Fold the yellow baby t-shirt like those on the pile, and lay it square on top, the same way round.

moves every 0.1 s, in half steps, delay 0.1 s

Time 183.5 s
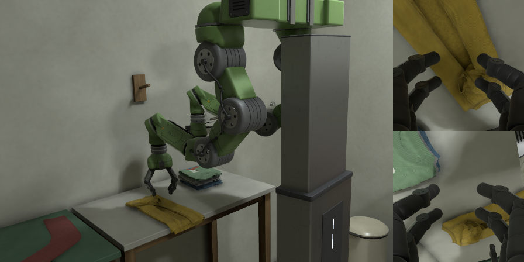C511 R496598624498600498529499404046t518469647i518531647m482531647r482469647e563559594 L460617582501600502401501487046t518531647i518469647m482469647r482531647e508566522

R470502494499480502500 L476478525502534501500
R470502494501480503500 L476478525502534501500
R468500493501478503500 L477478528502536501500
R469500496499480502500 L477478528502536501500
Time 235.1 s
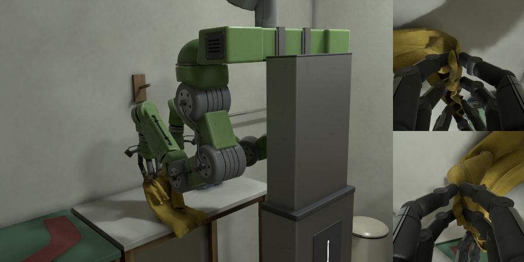C511 R469602594484599499521503402000t518493647i518508649m482508648r482495648e542579568 L450603581499597524444480580001t519505646i518488647m482492648r482508647e489580509

R491502506480534494500 L491502511493500493500
R489508512483528496500 L487508516492500494500e484468521
R485514519488520497500 L482514524492500494500e481466526
R477524528494510498500 L474522531492500494500e473474537
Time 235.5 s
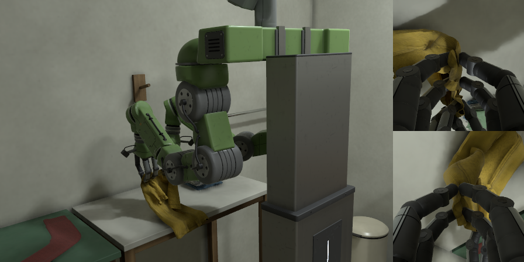C511 R467604596487599489499489401000t518493647i518508649m482508648r482495648e538576572 L447604584504598518443487581001t519505646i518488647m482492648r482508647e485575514

R471530533 L470530535490500493500
R468532537 L467530538490500493500
R470528538 L468528537492498494500
R478524529 L476524529493498496500
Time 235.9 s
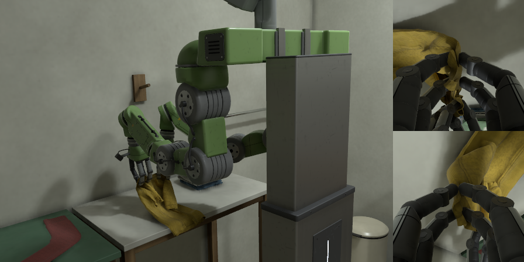C511 R460611603488598488496487401000t518493647i518508649m482508648r482495648e532578577 L441610591509599511442497582001t519505646i518487647m482492648r482508647e479571523

R485516519 L484518521495500497500
R494508508 L493508510
Re507458497
hold
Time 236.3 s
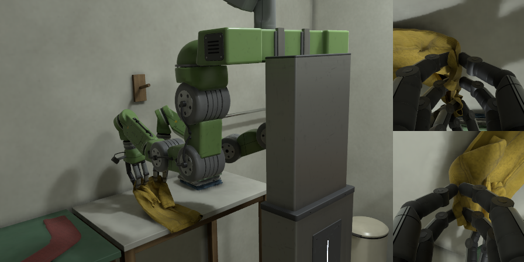C511 R457614607487598488496487401000t518493647i518508649m482508648r482495648e529579580 L437614596512599507442501582001t519505646i518487647m482492648r482508647e474570529

Re508456496
hold
hold
hold
hold
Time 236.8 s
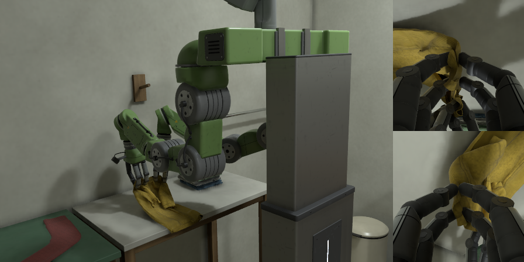C511 R457614607487598488496488401000t518493647i518508649m482508648r482495648e529579580 L437614595511599508442500582001t519505646i518487647m482492648r482508647e474570529

R498504503500498500500 L499504502
R493510510502494501500 L496510507
R489518517502490501500 L491520511
R485526519502486501500 L487524516
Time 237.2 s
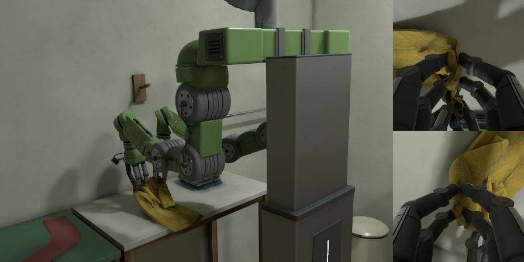C511 R457615608487598488498487401000t518493647i518508649m482508648r482495648e528579580 L437615596511599508442500582001t519505646i518487647m482492648r482508647e473570530

R483528522502486504500 L486528517
R484526521502484504500 L486526517
R485524519503480502500 L489524512
R489524517506476502500 L492522512
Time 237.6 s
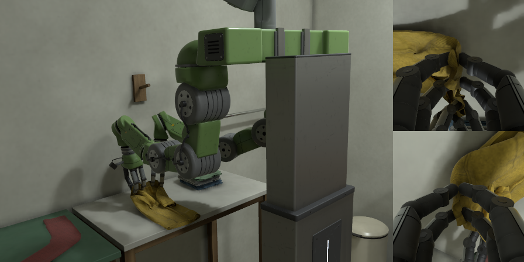C511 R452621613487598488509489401000t518493647i518508649m482508648r482495648e526578583 L433621600512599507442501582001t519505646i518487647m482492648r482508647e471572533

R492522516506470502500 L493520510
R493522514506464502500 L496520507
R493518514508462503500 L494520506501500503500
R494520513509462501500 L495520504
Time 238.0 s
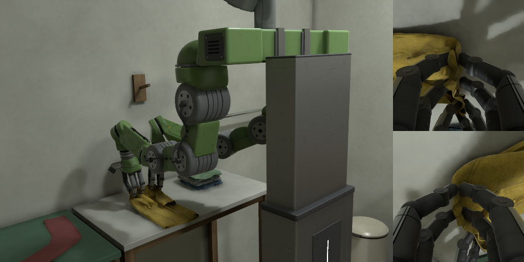C511 R450626617489599489531493405000t518493647i518508649m482508648r482495648e523576585 L432626602511599508442500581001t519505646i518487647m482492648r482508647e469573535

R494520513509462501500 L496518507
R493518514507462500500m500456465 L496518507
R495516511507470500500r500544464 L497514505499500502500
R496510509506478502500 L498510503
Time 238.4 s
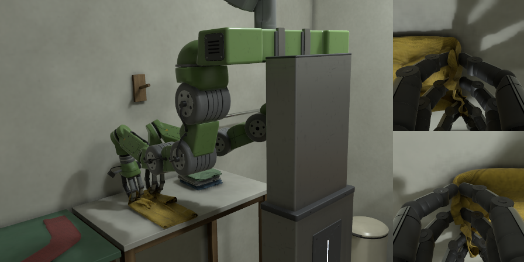C511 R448631620492599491556497417000t518493647i518508649m482507647r482496647e520573586 L430631603511599508442500582001t519505646i518487647m482492648r482508647e469574536

hold
hold
hold
hold
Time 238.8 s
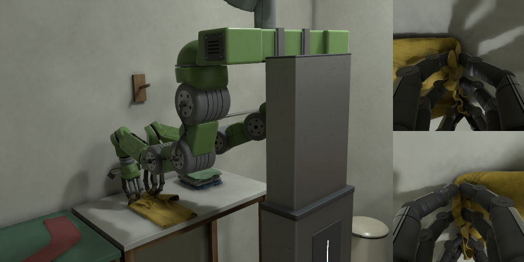C511 R447632621492599493564499423000t518493647i518508649m482507647r482496647e519573587 L429632604510599507442500582001t519505646i518487647m482492648r482508647e468574537

R503500499
hold
L503498499
L506498499
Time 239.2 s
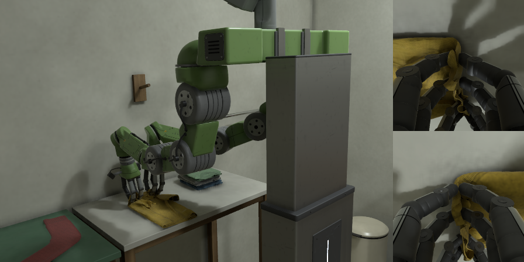C511 R447633621492599493564499423000t518493647i518508649m482507647r482496647e519573587 L430632604510599507442500582001t519505646i518487647m482492648r482508647e468574537

R502498497500498500500
hold
R503500499
hold
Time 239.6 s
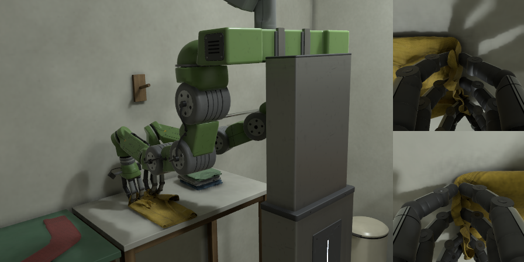C511 R447632621492599493565500424000t518493647i518508649m482506647r482496647e519572587 L430632604510599507442500582001t519505646i518487647m482492648r482508647e469574536

L501498498
hold
hold
hold
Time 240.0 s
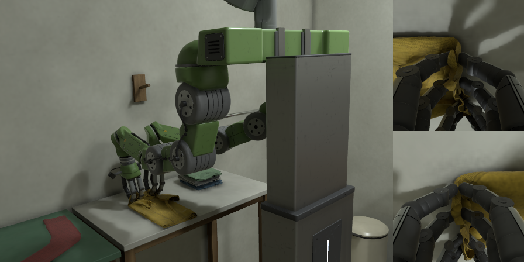C511 R447632621492599493565500424000t518493647i518508649m482507647r482496647e519572587 L430632604510599507442500582001t519505646i518487647m482492648r482508647e469574537

hold
hold
hold
hold
hold
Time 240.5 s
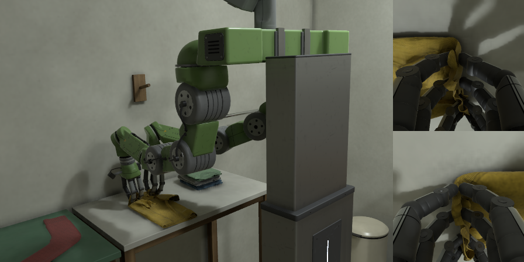C511 R447633621492599493565499424000t518493647i518508649m482507647r482496647e519572587 L430632604510599507442500582001t519505646i518487647m482492648r482508647e469574536

hold
hold
hold
hold
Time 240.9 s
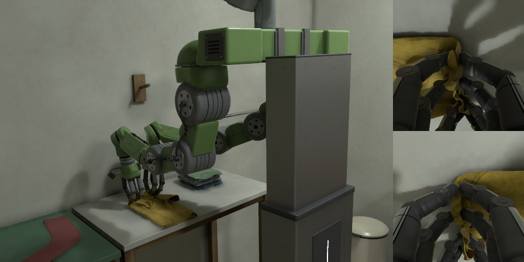C511 R447633621492599493564500424000t518493647i518508649m482507647r482496647e519572587 L430632604510599507442500582001t519505646i518487647m482492648r482508647e469574536

hold
hold
Rm500456466r500545463
hold
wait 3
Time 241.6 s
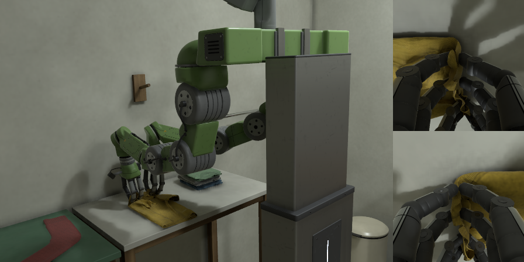C511 R447633621492599493564500424000t518493647i518508649m482507647r482495648e519572587 L430632604510599507442500582001t519505646i518487647m482492648r482508647e469574536

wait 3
R502498501i500452462 L502498501m500545464r500456466
R501498503t500524484i500462473m500467476r500535474 L498500503t500479487i500535478m500535475r500466477
R499500504t500502495i500490491m500493493r500507492 L498500503t500501497i500511493m500508492r500492493
R498500503t500484499i500514498m500516499r500483498 L497498505t500519500i500490499m500485498r500515499
R498498503t501481500i500520499m500521500r500479499 L497498505t500521501i500485500m500481499r500520500
